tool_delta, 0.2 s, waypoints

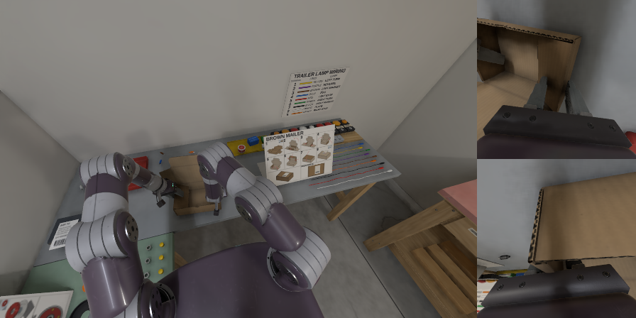R -105 826 474, -1 85 53, -98 9 -16, 29. L -314 778 433, 30 93 18, -94 32 -9, 38. Base. Camera 849, 0 75 66, 100 0 0

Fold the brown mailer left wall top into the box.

R504500510502497501500 L494506518481499500497 B500500500
